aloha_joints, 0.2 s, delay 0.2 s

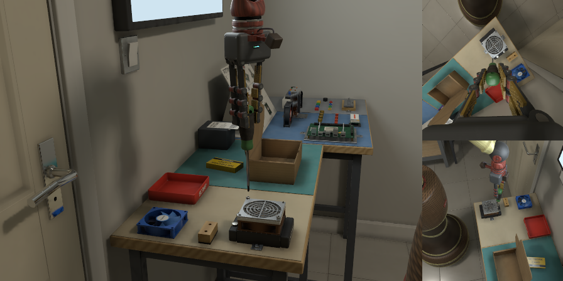R joints 6 5 28 95 0 51 13, 561 -52 266, 0 -1 -100, 32 95 0, 31. Torso joints 253. Camera 104 754 506, 54 -78 -30, -83 -56 -3
[0.097, 0.088, 0.494, 1.655, -0.006, 0.896, 0.233, 0.23, 0.253]

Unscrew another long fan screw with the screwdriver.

[0.100, 0.080, 0.494, 1.659, 0.003, 0.896, 1.142, 0.15, 0.253]
